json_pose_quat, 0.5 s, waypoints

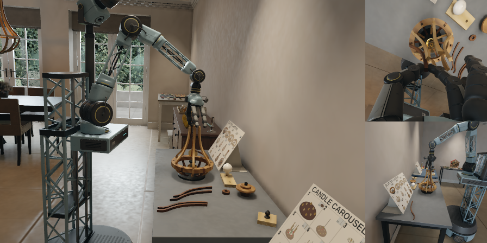R 563 231 334, -6 -6 -100, 58 -81 2, 3, tips 0 -15 176, 30 100 174, 0 11 178, -30 107 171. Base. Camera 655 -1475 674, -8 98 -20, 99 10 5
{"arm": {"position": [0.563, 0.231, 0.334], "rotation": [0.020, 0.951, 0.305, -0.037], "gripper": 0.003, "thumb": [0.000, -0.015, 0.176], "index": [0.030, 0.100, 0.174], "middle": [0.000, 0.011, 0.178], "ring": [-0.030, 0.107, 0.171]}, "base": [0.000, 0.000, 0.000]}

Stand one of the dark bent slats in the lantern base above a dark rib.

{"arm": {"position": [0.564, 0.230, 0.333], "gripper": 0.000, "thumb": [0.000, -0.002, 0.170], "index": [0.030, 0.097, 0.175], "middle": [0.000, -0.008, 0.170], "ring": [-0.030, 0.108, 0.170]}, "base": [0.000, 0.000, -0.001]}
